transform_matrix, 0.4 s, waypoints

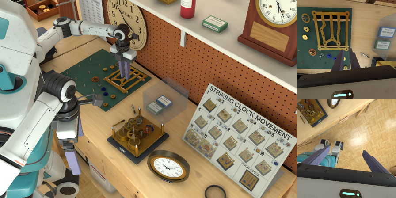R 301 -265 412, 0 0 -100, 0 -100 0, 128. L 457 410 123, 0 0 -100, 78 -63 0, 20. Base. Camera 465 -866 1199, 6 71 -70, 100 -10 -1
right matrix: 1.000 -0.001 0.000 0.301 -0.001 -1.000 0.003 -0.265 0.000 -0.003 -1.000 0.412; gripper: 0.128
left matrix: 0.628 0.778 -0.003 0.457 0.778 -0.628 -0.004 0.410 -0.005 0.000 -1.000 0.123; gripper: 0.020
base: 0.000 0.000 0.000

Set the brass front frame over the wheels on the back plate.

right matrix: 1.000 -0.001 0.000 0.302 -0.001 -1.000 0.001 -0.264 0.000 -0.001 -1.000 0.411
left matrix: 0.738 0.675 -0.003 0.462 0.675 -0.738 -0.001 0.501 -0.003 -0.001 -1.000 0.087
base: 0.000 0.000 -0.001
